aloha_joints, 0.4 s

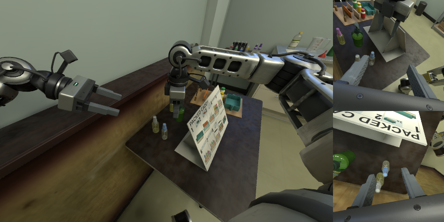R joints 91 45 -84 106 -87 96 -3, 430 -176 232, 0 0 -100, -90 44 0, 50. L joints 79 45 -71 99 -53 61 -50, 437 33 312, -10 -85 -52, -99 10 3, 75. Torso joints 396. Base. Head -19 41. Camera 119 -27 527, 71 -25 -66, -33 -95 0
[1.378, 0.788, -1.241, 1.735, -0.924, 1.067, -0.866, 0.68, 1.593, 0.781, -1.465, 1.849, -1.523, 1.683, -0.044, 0.45, 0.396, 0.000, 0.000, 0.000, -0.332, 0.721]

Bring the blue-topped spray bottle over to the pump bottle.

[1.377, 0.788, -1.241, 1.735, -0.924, 1.067, -0.866, 0.68, 1.562, 0.749, -1.478, 1.811, -1.554, 1.657, 0.447, 0.45, 0.396, 0.000, 0.000, 0.000, -0.332, 0.720]
